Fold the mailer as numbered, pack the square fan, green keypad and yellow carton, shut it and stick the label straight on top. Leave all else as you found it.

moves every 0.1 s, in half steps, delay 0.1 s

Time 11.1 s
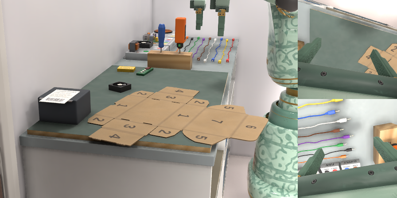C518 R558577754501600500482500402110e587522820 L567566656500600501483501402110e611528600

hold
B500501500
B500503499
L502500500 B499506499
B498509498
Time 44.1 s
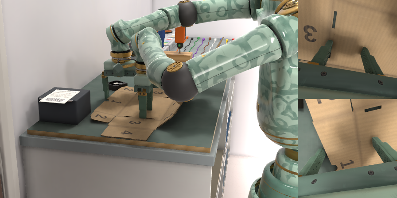C518 R479613598505600499597495478106e532547643 L498613564500600500523500597064e519568495

R510502500
R522502500500502500500
R518488499
R514474497500502498500
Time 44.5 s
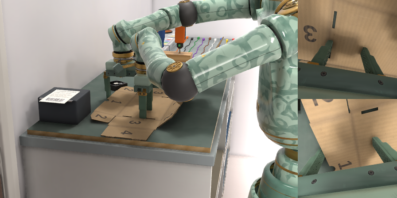C518 R482613598504600499597496477108e533547646 L498613564500600500523500597064e519568495

R518466497
R520466496500500498492
R522470498499500496500
R524474499499500494482
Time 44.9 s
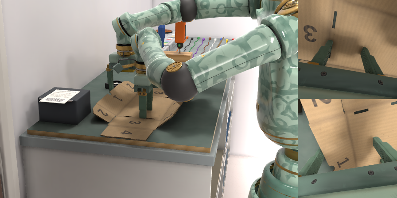C518 R484605598504600499597496476102e533542649 L498613564500600500523500597064e519568495

R523478502
R523484502499500494475
R525486503498500492500
R527492501498500492485
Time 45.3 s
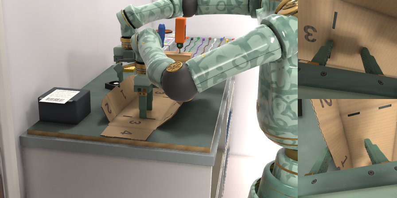C518 R489601598506600498597494476063e534539653 L498613564500600500523500597064e519568495

R528496497498500492500
R531502494498500492491
R531510494499500494500e504496509
R529516494499500494500
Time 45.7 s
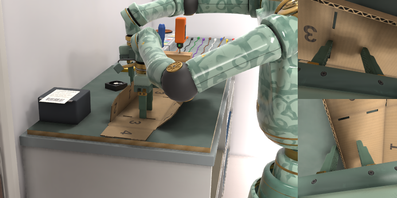C518 R495600597510599497597489476040e535538655 L498613564500600500523500597064e519568495

R527522495499500494500
R526524495499500494500
R516518497
R504508499
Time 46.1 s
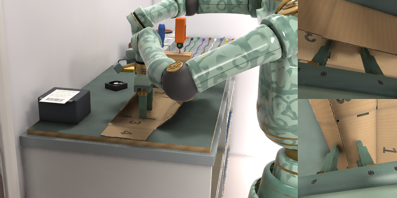C518 R501603596513599496596487476040e536540656 L498613564500600500523500597064e519568495

R488494502502500500500
R473484507
R463484509500500502500
R457490510501500504500
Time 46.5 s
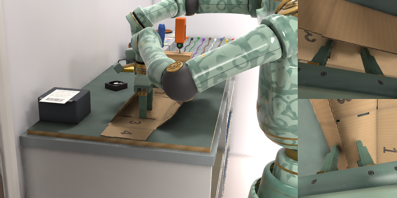C518 R499602597512599497596487476040e535538655 L498613564500600500523500597064e519568495

R455498511501500504500
R455506511501500504500
R457512510501500506500
R461514508
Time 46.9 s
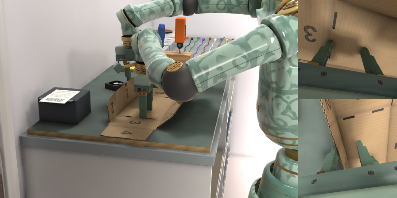C518 R488601599509600497597491476040e534539651 L498613564500600500523500597064e519568495

R474510505
R490504502502500502500
hold
hold
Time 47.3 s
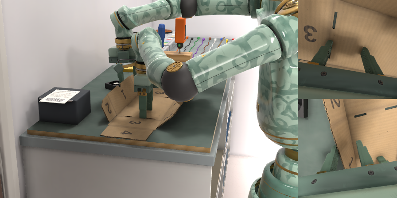C518 R484602600507600498597493476040e533540649 L498613564500600500523500597064e519568495

hold
hold
R506504531
R513504565498502500500
R515504579
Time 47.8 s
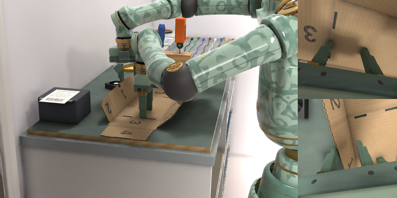C518 R485603602507600499597493476040e534540652 L498613564500600500523500597064e519568495

R515506577500502500500
R516510574
R523512567
R543514534
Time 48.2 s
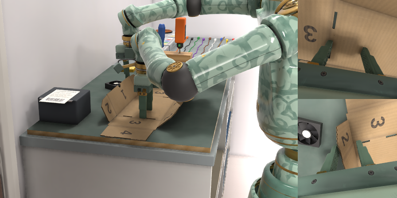C518 R490604621506600498597494475040e543541669 L498613564500600500523500597064e519568495

R561518498
R563520480
R555518471500500498492
R541514458
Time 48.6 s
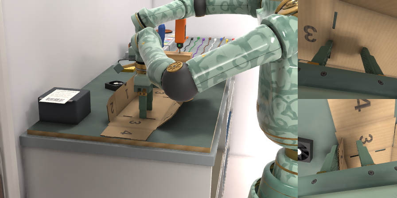C518 R502607621506600498597494475036e548543674 L498613564500600500523500597064e519568495

R526512446500500498491
R506512438
R487510435500500498492
R466510441
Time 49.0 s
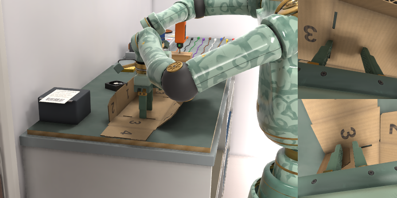C518 R507610611506600498596493474023e545543670 L498613564500600500523500597064e519568495

R452508452
R443506470
R449504488
R490500500
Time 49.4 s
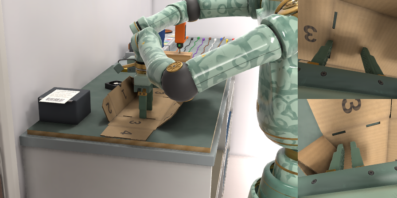C518 R498611601507600498596492474015e537545658 L498613564500600500523500597064e519568495

R530496508
R547494523
R544496540
R535494554
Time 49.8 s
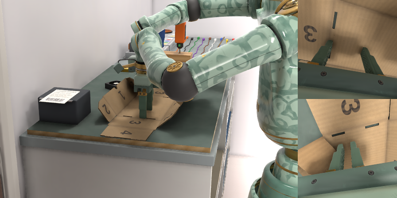C518 R502610604506600498596493474016e541544665 L498613564500600500523500597064e519568495

R528492562496500499484 L499518496
R529492555476500503500 L506502497500500500500
R537492546454500507500 L513486495500504500500
R547492542447502510500 L531484492
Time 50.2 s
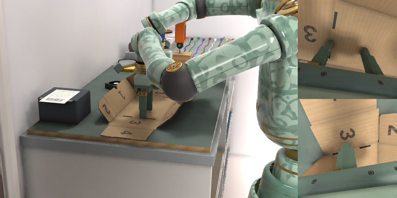C518 R508609614505599490596492475000e550545677 L498613564500600500524500597064e519568495

R554492536445502513500 L543496490500502500500
R561492531444502517500 L531516490
R568494526449504520500 L509526496e512524500
R578498513461504518500 L500520500
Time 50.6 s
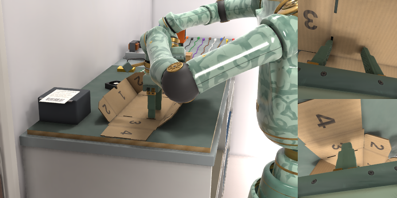C518 R520607622495587451597492477000e578550695 L505613562500600500526500597064e519568491

R583504496472502516500 L500518500
R581512478486502511500
R574516461
R539514437
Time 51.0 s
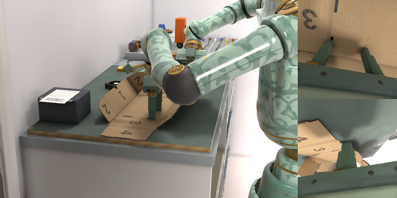C518 R540608621483573434597500475000e603546701 L505613562500600500526500597064e520569491

R504512426500500500500e451534489
R491506451
R495502483
hold
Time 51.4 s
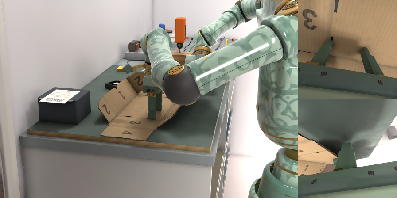C518 R542610609483573434597500475000e596551700 L505613562500600500526500597064e520569491

hold
R463508507
R431512513
R435506513499500496500
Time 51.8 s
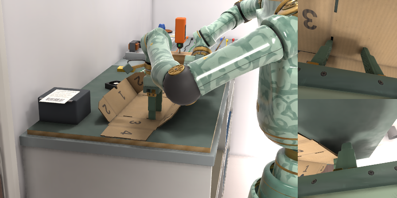C518 R538610610483573433597500475000e593552699 L505613562499600500525500597064e520569492

R506502497500500498500 L494502501500500500500
hold
hold
hold
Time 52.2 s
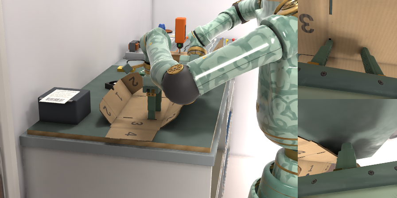C518 R537610610483573433597499475000e593552699 L505613562500600500525500597064e520569491

hold
hold
L500502500e491476494
Le480448490
